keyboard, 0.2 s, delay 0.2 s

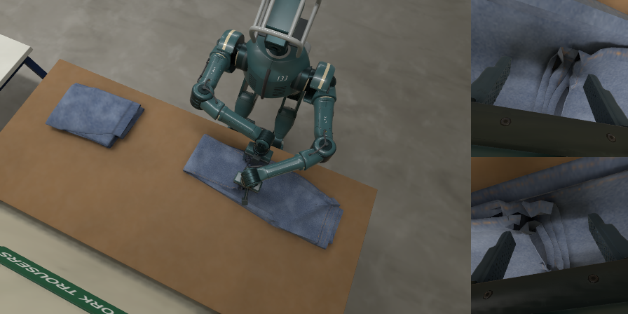R 90 1134 356, -14 98 -14, 91 7 -41, 88. L 50 1134 246, -4 100 7, -91 -7 42, 88. Base. Camera 1181, 0 95 32, 100 0 0

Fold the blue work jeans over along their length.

-
